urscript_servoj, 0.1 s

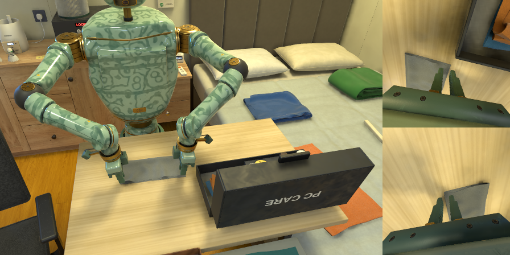R joints 92 25 -102 84 -112 85 -57, 518 -98 36, -10 12 -99, -100 -1 10, 16. L joints 97 27 -109 83 -105 80 -60, 525 128 35, -10 -10 -99, 99 -2 -10, 16. Torso joints 271. Base. Camera 1301 -11 811, -79 17 -59, 21 98 0
servoj([1.6096, 0.4391, -1.7730, 1.4634, -1.9483, 1.4776, -0.9950]) # right
rq_move(218) # right
servoj([1.6931, 0.4735, -1.9005, 1.4553, -1.8275, 1.3983, -1.0491]) # left
rq_move(218) # left
set_torso([0.271])
set_base([0.000, 0.000, 0.0000])

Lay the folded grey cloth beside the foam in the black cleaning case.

servoj([1.6655, 0.4613, -1.7809, 1.5262, -1.9690, 1.5003, -0.9904]) # right
rq_move(206) # right
servoj([1.7522, 0.4821, -1.9063, 1.5191, -1.8524, 1.4184, -1.0465]) # left
rq_move(207) # left
set_base([0.000, 0.000, 0.0004])
